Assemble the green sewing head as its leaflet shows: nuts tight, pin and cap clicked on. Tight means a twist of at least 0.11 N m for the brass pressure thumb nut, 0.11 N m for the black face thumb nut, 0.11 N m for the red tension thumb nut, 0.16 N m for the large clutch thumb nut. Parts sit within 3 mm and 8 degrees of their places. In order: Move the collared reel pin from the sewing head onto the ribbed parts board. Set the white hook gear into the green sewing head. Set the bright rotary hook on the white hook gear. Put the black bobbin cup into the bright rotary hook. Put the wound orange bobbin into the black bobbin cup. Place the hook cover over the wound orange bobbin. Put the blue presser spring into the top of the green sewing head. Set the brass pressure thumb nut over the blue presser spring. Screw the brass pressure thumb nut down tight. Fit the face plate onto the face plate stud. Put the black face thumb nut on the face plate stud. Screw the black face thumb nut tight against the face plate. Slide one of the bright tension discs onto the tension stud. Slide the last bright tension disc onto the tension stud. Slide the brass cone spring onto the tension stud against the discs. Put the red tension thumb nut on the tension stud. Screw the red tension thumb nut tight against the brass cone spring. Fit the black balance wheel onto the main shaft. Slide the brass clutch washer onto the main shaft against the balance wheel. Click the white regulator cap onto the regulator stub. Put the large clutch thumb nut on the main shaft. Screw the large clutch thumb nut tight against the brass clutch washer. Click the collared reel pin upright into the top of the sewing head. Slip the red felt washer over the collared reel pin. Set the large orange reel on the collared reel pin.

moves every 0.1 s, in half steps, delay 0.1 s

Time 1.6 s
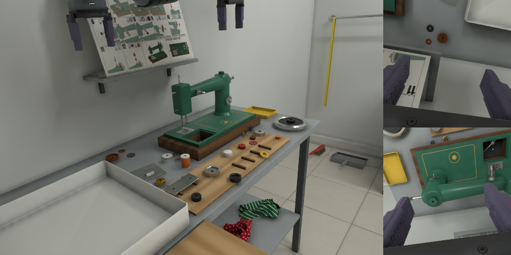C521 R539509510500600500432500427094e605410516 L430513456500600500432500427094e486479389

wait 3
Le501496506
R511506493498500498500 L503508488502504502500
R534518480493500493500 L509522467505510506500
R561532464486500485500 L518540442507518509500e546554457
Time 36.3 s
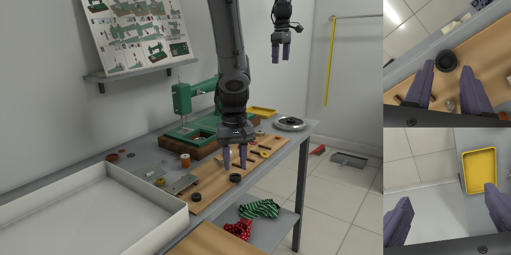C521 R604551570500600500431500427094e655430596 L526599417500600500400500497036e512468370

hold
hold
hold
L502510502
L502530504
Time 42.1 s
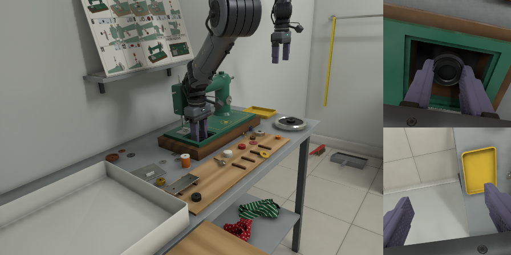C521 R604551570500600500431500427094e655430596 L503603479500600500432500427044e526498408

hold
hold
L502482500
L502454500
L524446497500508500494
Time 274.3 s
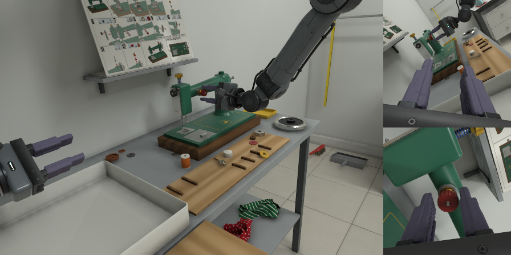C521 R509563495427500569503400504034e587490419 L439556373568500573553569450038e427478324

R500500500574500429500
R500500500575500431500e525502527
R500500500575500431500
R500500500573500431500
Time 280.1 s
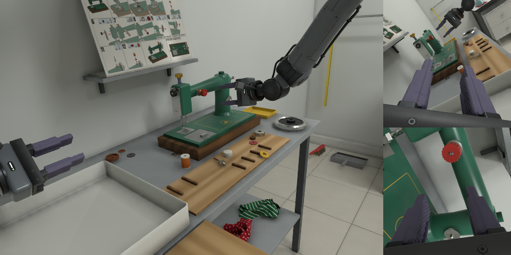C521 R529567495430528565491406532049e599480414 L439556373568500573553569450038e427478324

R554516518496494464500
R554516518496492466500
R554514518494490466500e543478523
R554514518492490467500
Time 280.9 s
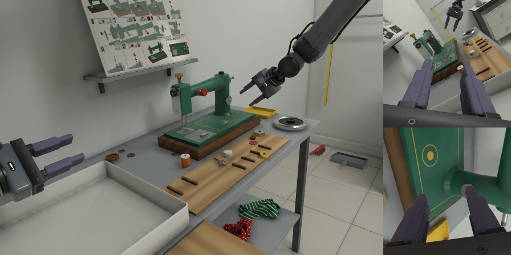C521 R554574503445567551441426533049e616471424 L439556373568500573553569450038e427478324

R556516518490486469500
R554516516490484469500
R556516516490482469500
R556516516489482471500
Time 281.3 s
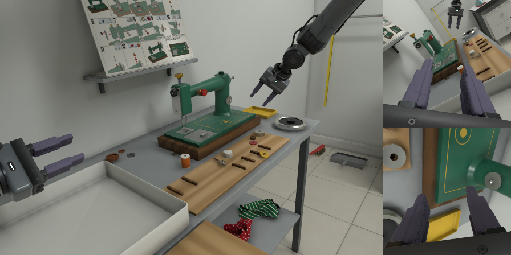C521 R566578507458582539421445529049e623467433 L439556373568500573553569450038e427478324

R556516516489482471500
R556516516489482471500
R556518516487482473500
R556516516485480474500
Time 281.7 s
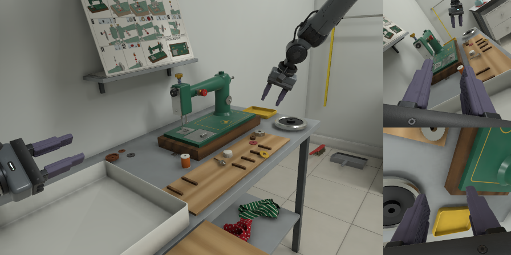C521 R579582510472592526408466521049e627465446 L439556373568500573553569450038e427478324

R556514516485480474500e514486573
R556516514483480476500
R556516514483480476500
R548512513485482478500
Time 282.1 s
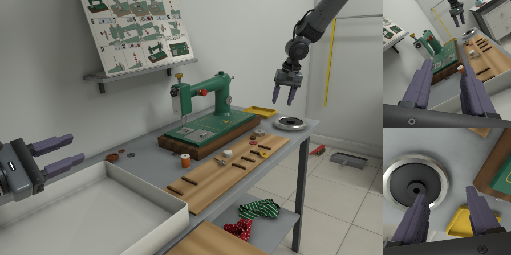C521 R591585514488599512401487509049e629462461 L439556373568500573553569450038e427478324

R533508508486484483500
R523508503488486487500
R521506504491488489500
R521516504491492491500
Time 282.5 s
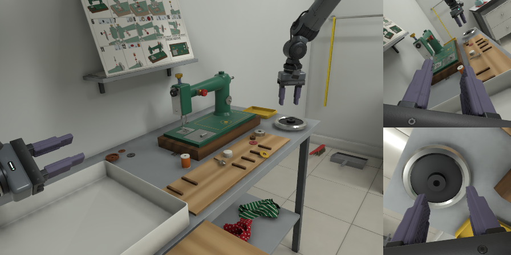C521 R598587515498600502400498498049e628462470 L439556373568500573553569450038e427478324

R521536506
R515538506
R506520501
hold
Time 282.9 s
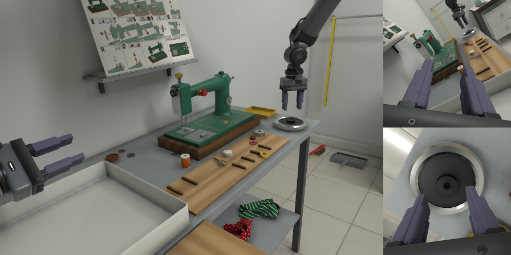C521 R601593516500600500400500497049e625467473 L439556373568500573553569450038e427478324

hold
hold
R500524500
R500546500
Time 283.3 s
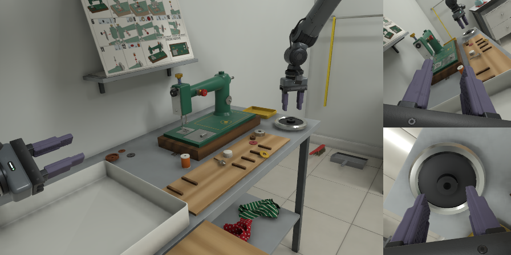C521 R601595517500600500400500497049e624468473 L439556373568500573553569450038e427478324

R498548500500498498500
R500540500
R502534500
R500528500
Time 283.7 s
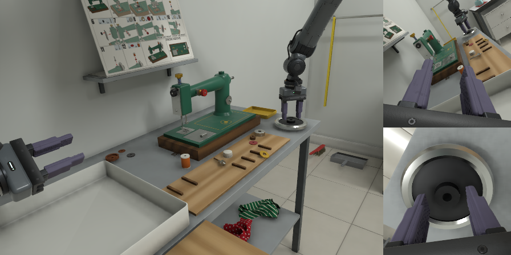C521 R601605516501600500400501496049e618475474 L439556373568500573553569450038e427478324

R498516500
R500504500
hold
R502500500500500500460
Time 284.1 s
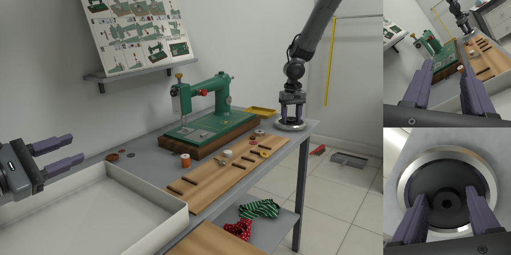C521 R601607516501600500400501496049e616476474 L439556373568500573553569450038e427478324

R500500500500500502460
R498500500500500500460
hold
R500500500500500500465
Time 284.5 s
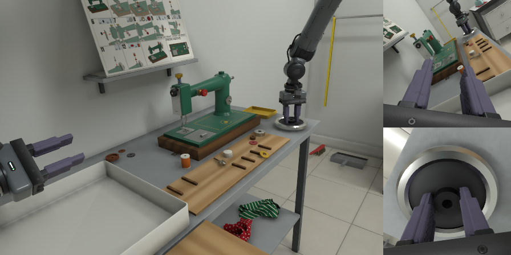C521 R601607516501600500400501496034e616476474 L439556373568500573553569450038e427478324

hold
R500496500
R500476500
R500450502
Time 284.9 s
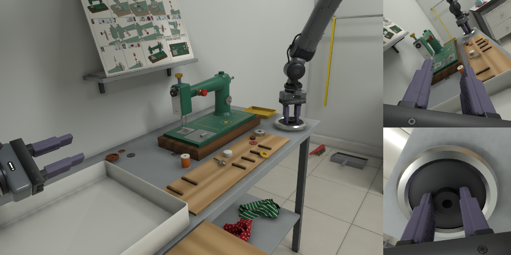C521 R601606516500600500400500496034e616476474 L439556373568500573553569450038e427478324

R503430506
R502420504
R500424502e538446500
R500438502e528454501
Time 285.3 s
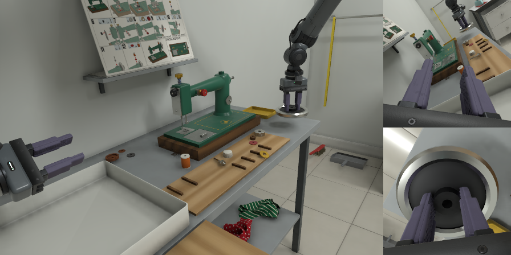C521 R601590516501600500400501496034e626464473 L439556373568500573553569450038e427478324

R500462502e514476502
Re504492502
hold
hold
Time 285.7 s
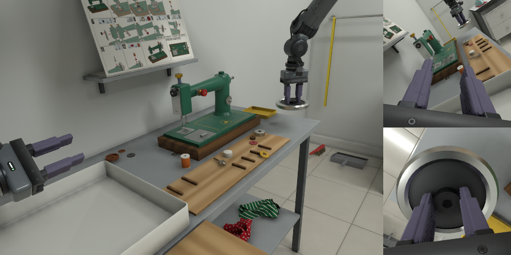C521 R601585516501600500400501496034e628461473 L439556373568500573553569450038e427478324

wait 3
R502494504
hold
R502496502
hold
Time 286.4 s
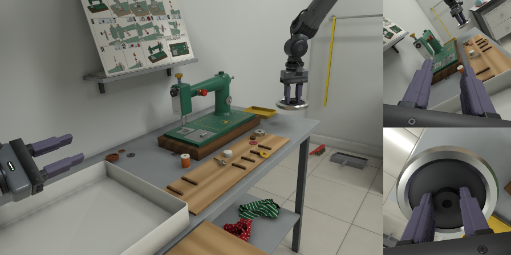C521 R601585517500600500400500496034e628461473 L439556373568500573553569450038e427478324

hold
R500494502 B501497500
B502488500
B505475500
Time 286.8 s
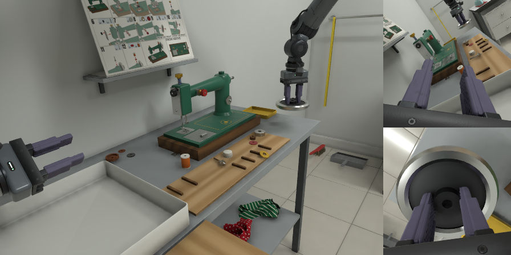C521 R601586517500600500400500496034e629461474 L439555373568500573553569450038e428478326

B508463499
B510453499
B512446499
B513442500
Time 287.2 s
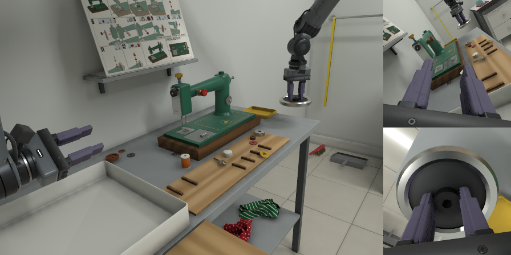C521 R611586532500600500400500496034e640461491 L448555389568500573553569450038e439478343

B513440500
B512442499
B511446499
B510453499
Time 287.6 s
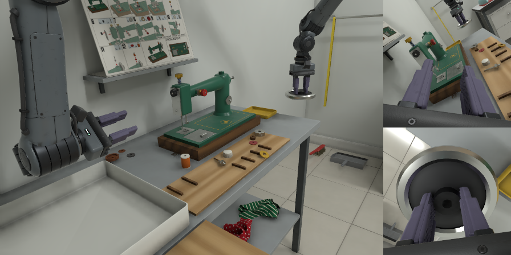C521 R626585555501600500400501497034e654461514 L463556413569500573553569450038e452478366

B508462500
B506474500
B503487500
hold
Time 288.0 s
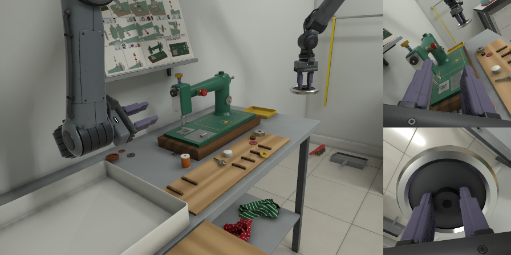C521 R634585569501600500400501497034e661461525 L471556426569500573553569450038e459478377

hold
hold
hold
hold
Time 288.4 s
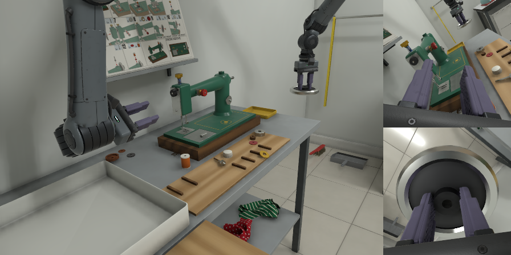C521 R634586568500600500400500497034e661461524 L471556425569500573552569450038e459478376

hold
hold
R490490497497492508500
R477488493496482517500
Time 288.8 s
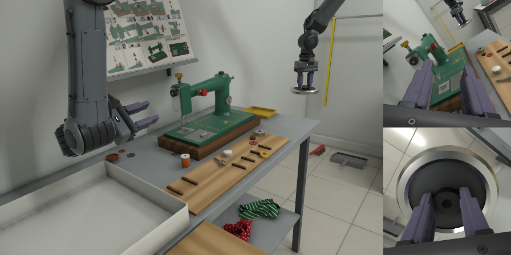C521 R633585568498600499400498494034e661460524 L471556425569500573552569450038e459478376

R473486491496478521500
R468484488497476523500
R468484488497474525500
R467484490497474527500
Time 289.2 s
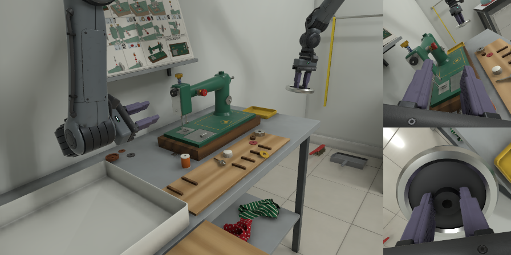C521 R627583565483598495404483479034e662459525 L471556426569500573552569450038e459478376

R467484492499474526500
R467484490499476526500
R468484488501476526500
R469482490503476526500
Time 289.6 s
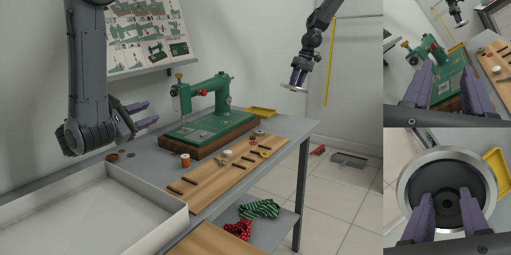C521 R618580562463592488417462459034e662457528 L471556426569500573552569450038e459478376

R469482490503476528500
R467484492503478528500
R469484490505478528500
R468482488506478530500
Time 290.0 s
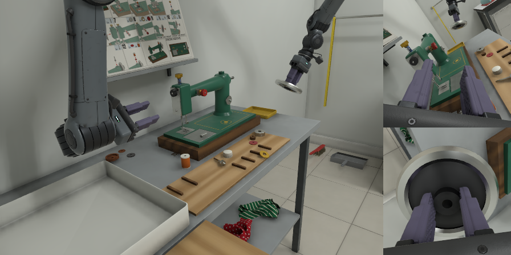C521 R611578560447583483436448444034e661458530 L471556426569500573552569450038e459478376

R468482488508480529500
R469484492509480529500
R471484489509482529500
R469482490508482529500
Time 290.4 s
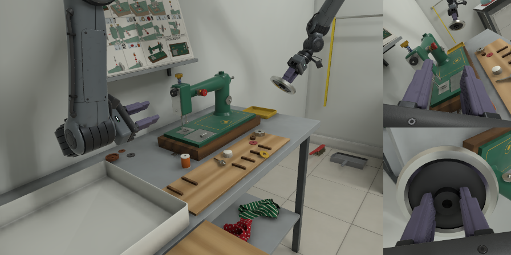C521 R604575557434573479456441433034e660459531 L471556426569500573552569450038e459478377

R470484487505478528500
R468484488505474526500
R470484487503472524500
R472486487503472524500
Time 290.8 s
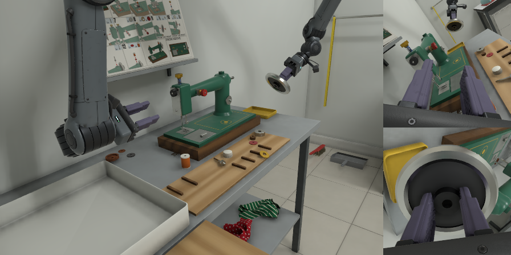C521 R596572554425558467485437424034e654463539 L471556426569500573552569450038e459478376

R472486485503474526500
R470484485503476526500
R472484485503476528500
R472484487503476528500
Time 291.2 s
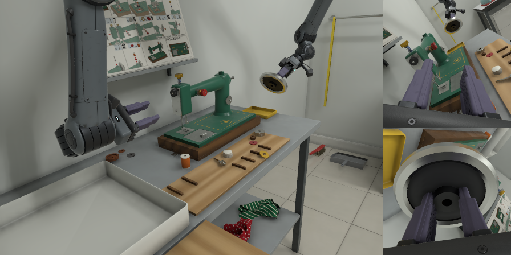C521 R590569550423544454513439421032e646466548 L471556426569500573552569450038e459478376

R470486487503478528500
R470486487504478530500
R472486485504480530500
R472486487504482530500
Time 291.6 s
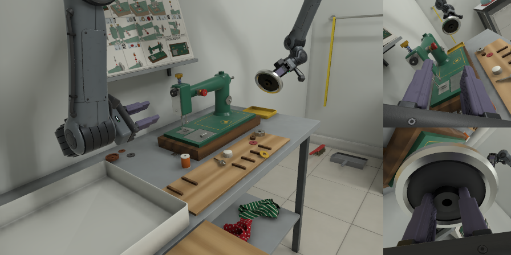C521 R583567547424529442538448424032e635470557 L471556426569500573552569450038e459478376

R472486485502482532500
R472484487502482532500
R472484485502482534500
R474486487502484532500
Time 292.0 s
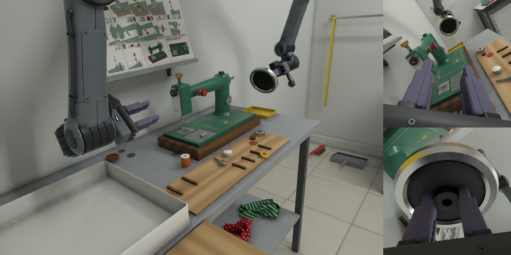C521 R577564544428512432560462429032e622474563 L471556426569500573552569450038e459478376

R477486489501488528500
R481488490499490524500
R491492493498494514500
R496496498499500506500
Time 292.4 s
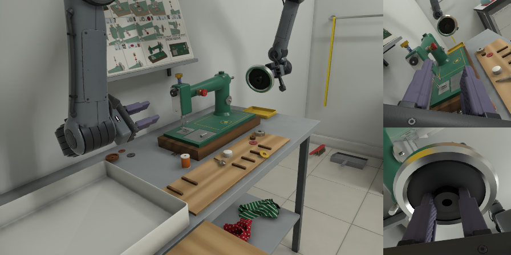C521 R573563542432501427571474434032e614477564 L471556426569500573552569450038e459478377

hold
R502496500
R496496502
R478496517493500505500
